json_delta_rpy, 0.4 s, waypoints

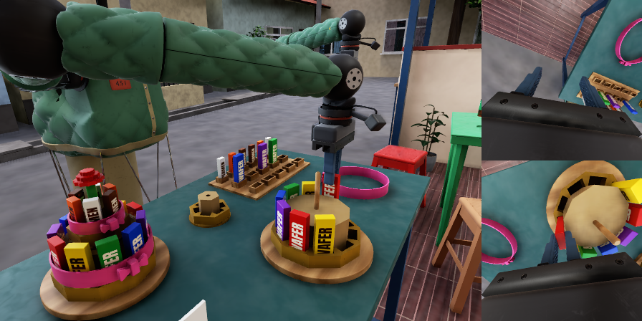R 867 -29 132, 0 -1 -100, -5 -100 1, 15. L 716 540 267, 0 0 -100, 12 -99 0, 74. Base. Camera 1057 -616 391, -56 76 -34, 81 58 -4

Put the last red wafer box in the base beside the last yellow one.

{"right": {"position": {"x": 0.3, "y": 0.9, "z": -9.5}, "grip": 0.09}, "left": {"position": {"x": -0.1, "y": -0.1, "z": 0.2}}}
